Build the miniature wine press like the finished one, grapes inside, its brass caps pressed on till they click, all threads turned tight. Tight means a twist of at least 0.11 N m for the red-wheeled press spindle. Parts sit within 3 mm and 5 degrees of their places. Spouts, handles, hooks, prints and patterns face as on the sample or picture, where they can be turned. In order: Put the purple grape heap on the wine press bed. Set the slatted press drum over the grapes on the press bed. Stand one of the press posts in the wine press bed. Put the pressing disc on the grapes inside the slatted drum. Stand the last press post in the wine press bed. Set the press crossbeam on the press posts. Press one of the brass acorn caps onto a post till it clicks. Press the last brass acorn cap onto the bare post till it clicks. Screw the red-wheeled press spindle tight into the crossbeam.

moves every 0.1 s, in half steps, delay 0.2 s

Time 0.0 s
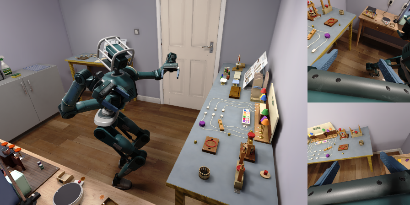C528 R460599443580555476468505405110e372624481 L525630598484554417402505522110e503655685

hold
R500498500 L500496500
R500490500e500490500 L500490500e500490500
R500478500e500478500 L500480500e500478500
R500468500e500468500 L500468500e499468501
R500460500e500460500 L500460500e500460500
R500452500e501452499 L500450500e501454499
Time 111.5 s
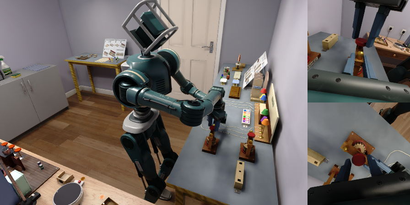C528 R575657466501600498455502589043e532591405 L579663473458518411409501542021e556646582

R500500500500500500491
hold
hold
hold
R500500500500506500500
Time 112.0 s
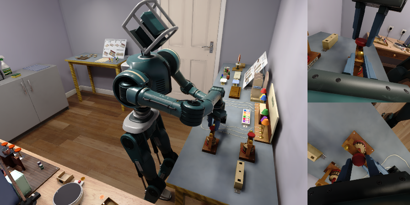C528 R575657466501600499448502586037e532591405 L579663473458518411409501542021e556646582

R500500500500530500497
R500500500500560500500
R500500500500586500500
R500500500500602500500e500498500
R500500500500610500500
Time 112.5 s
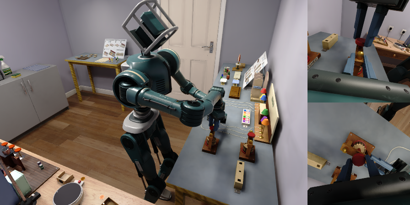C528 R575657466501600499476501597036e532592405 L579663473458518411409501542021e556646582

R500500500500612500500
R500500500500612500500
R500500500500612500500
R500500500500612500500
R500500500500612500500
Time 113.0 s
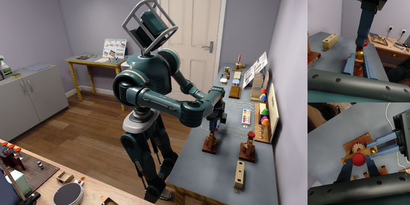C528 R575657466501600498569501572036e532592405 L579663473458518411409501542021e556645582

R502500499500612500500
R502500499499612498500
R500500500499612498500
R500500500499612498500
R500500500499612498500
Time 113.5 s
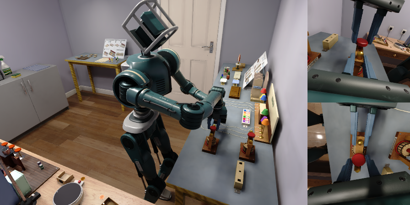C528 R575657466500600498598499478036e532595405 L580663473459518411409501542021e556645582

R502500499499612498500
R502500499499612498500
R502500499499614498500
R499500498499612498500
R499500498499612498500
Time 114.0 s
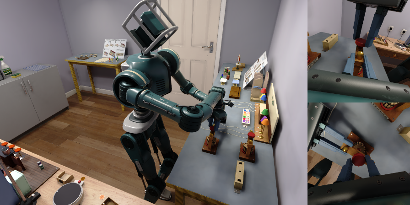C528 R575657466500600499532499405036e531598405 L580663473459517411409501542021e556646582

R501500497500612500500
R502500499498612501500
R502500499498612501500
R500500500497612499500
R499500498497612499500
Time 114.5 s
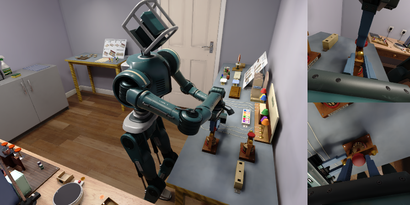C528 R575657466500600499435500424036e530601405 L579663473459517411409500542021e556646582

R499500498498610501500
R501500497500598500500
R502500499500578500500
R501500497500546500500
hold
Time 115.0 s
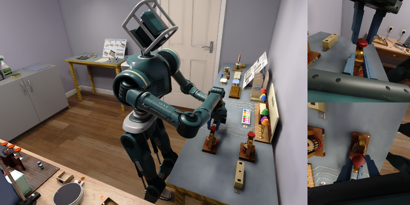C528 R575657466501600499400501508036e530605406 L579663473458518411409501542021e556646582

R502500499
hold
R502500499500502500507 L500500500499498498519
hold
L500500500
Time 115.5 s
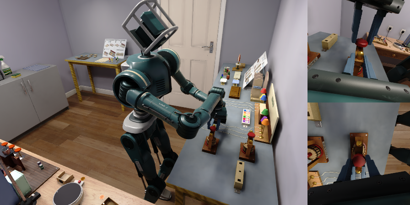C528 R575657466501600499402501520036e529606406 L579663473458518411410501543023e557645581

R499500503
R499498503 L501500502
R498486501 L505498511
R500472500 L511494523
R497452499 L519490540
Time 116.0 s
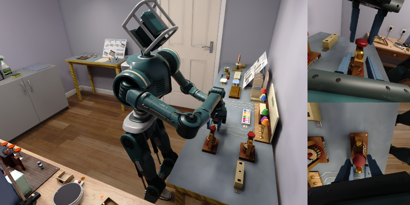C528 R575657466501600499402501521043e529606406 L579663474458518411409501542040e556645582

R488436499498496501517 L526488554
R471428494500488500500 L531480565
R452434492500480500500 L532474567
R439442489500476500500e484454468 L529466566
R436452491500474500500e479442461 L526462559
